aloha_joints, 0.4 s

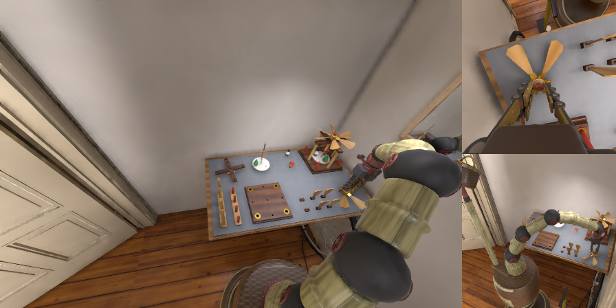R joints 43 30 25 69 0 55 139, 537 -470 71, 0 0 -100, 4 100 0, 29. Torso joints 176. Base. Camera 58 187 829, 69 2 -72, 2 -100 0
[0.750, 0.530, 0.433, 1.212, 0.003, 0.956, 2.430, 0.22, 0.176, 0.000, 0.000, 0.000]

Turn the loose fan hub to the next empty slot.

[0.749, 0.539, 0.442, 1.215, 0.003, 0.933, 2.430, 0.23, 0.176, 0.000, 0.000, 0.000]
